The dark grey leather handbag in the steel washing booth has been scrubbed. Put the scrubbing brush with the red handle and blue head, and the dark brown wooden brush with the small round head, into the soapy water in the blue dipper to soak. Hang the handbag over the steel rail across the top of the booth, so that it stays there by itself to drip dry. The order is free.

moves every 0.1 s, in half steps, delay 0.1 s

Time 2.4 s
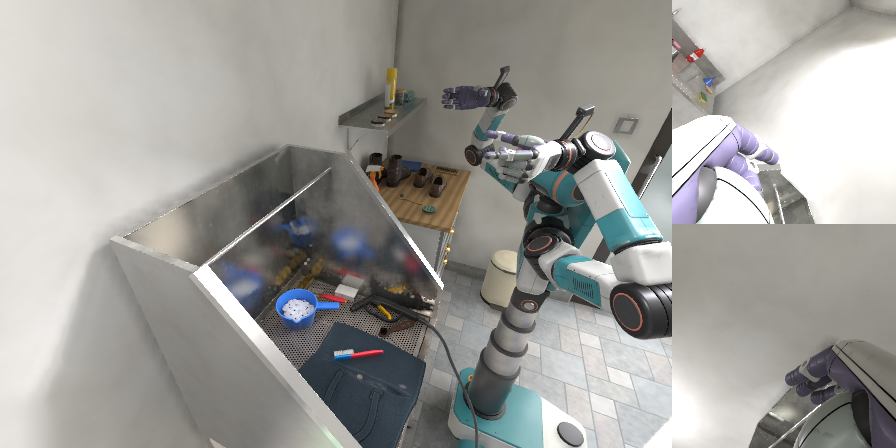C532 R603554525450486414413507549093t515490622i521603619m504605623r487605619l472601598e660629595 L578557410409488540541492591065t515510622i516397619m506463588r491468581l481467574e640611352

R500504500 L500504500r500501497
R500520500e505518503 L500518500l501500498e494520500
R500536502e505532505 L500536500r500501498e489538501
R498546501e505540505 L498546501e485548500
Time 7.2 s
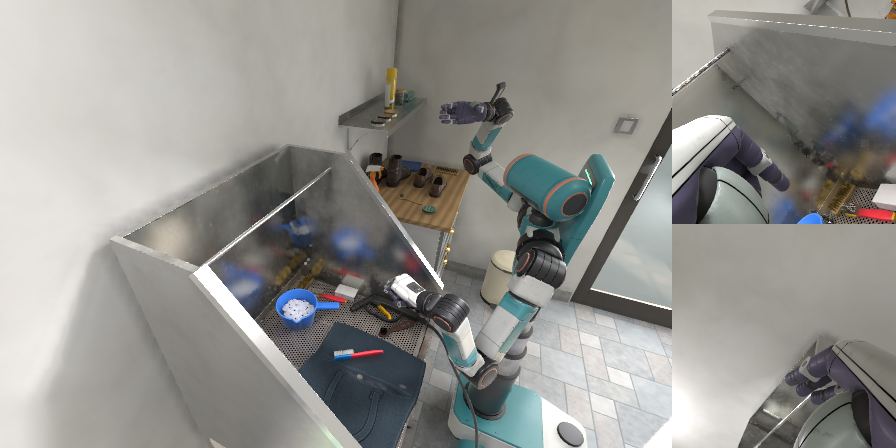C532 R603566525450486414413507549093t515490622i521603619m504605623r487605619l472601598e661640597 L544685434459583539536554424019t515479622i515425623m507464587r491469579l482468571e608728401

L506564533469516509500e525514500
L509564531469516509500e523512500
L509562531469516507500e522510493
L511562530469518507500e521506489
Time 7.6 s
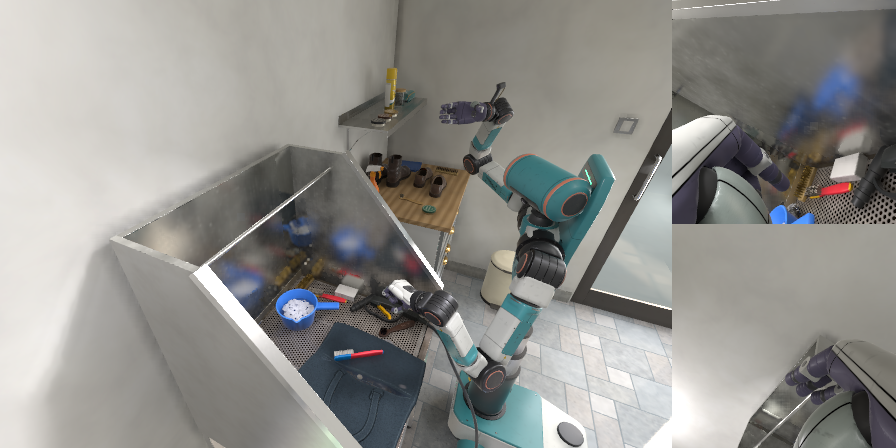C532 R603566525450486414413507549093t515490622i521603619m504605623r487605619l472601598e661640597 L545700441458588523524535409019t515479622i515425623m507464587r491469579l482468571e613731401

L511562530469518507500e521504489
L511562530469516507500e519504490
L511560530469516507500
L512556528471514507500
